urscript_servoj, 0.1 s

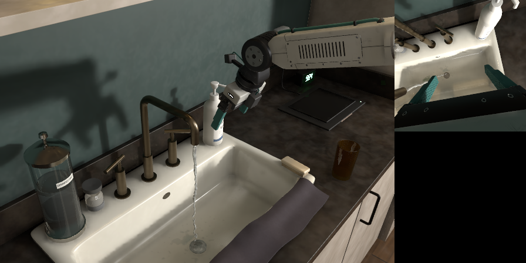R joints -46 17 91 -1 49 1, 705 453 1113, 27 26 -93, 71 -71 0, 110. Camera -176 582 1634, 84 -4 -54, -4 -100 1
servoj([-0.8025, 0.3042, 1.5928, -0.0143, 0.8562, 0.0242])
rq_move(0)

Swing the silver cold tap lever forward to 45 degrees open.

halt
